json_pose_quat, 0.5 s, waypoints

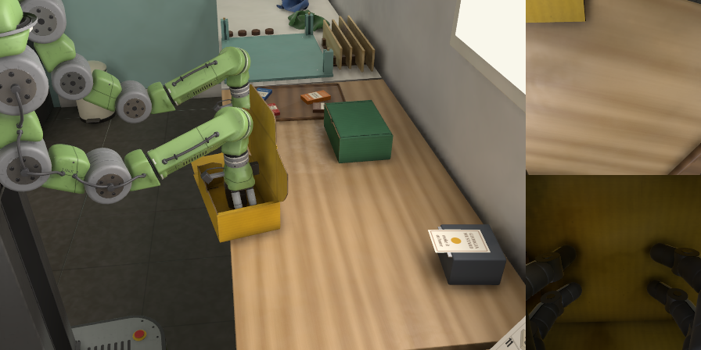R 496 -88 878, 3 1 -100, -10 100 0, 60, tips 19 -38 147, 18 38 146, -18 39 147, -18 -38 146. L 587 265 894, 14 1 -99, -9 100 0, 126, tips 18 101 127, 18 -103 129, -18 -103 129, -18 102 129. Base. Camera 349 -1193 1711, 15 82 -55, 98 -21 -3
{"right": {"position": [0.496, -0.088, 0.878], "rotation": [0.013, -0.049, 0.999, 0.003], "gripper": 0.060, "thumb": [0.019, -0.038, 0.147], "index": [0.018, 0.038, 0.146], "middle": [-0.018, 0.039, 0.147], "ring": [-0.018, -0.038, 0.146]}, "left": {"position": [0.587, 0.265, 0.894], "rotation": [0.073, -0.043, 0.996, 0.004], "gripper": 0.126, "thumb": [0.018, 0.101, 0.127], "index": [0.018, -0.103, 0.129], "middle": [-0.018, -0.103, 0.129], "ring": [-0.018, 0.102, 0.129]}, "base": [0.000, 0.000, 0.000]}

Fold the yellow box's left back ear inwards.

{"right": {"position": [0.495, -0.089, 0.865], "rotation": [0.016, -0.045, 0.999, -0.001], "gripper": 0.070, "thumb": [0.019, -0.040, 0.147], "index": [0.018, 0.045, 0.148]}, "left": {"position": [0.561, 0.224, 0.880], "rotation": [0.076, -0.050, 0.996, 0.002], "thumb": [0.018, 0.100, 0.128], "index": [0.018, -0.103, 0.128], "middle": [-0.018, -0.102, 0.129], "ring": [-0.018, 0.103, 0.128]}}
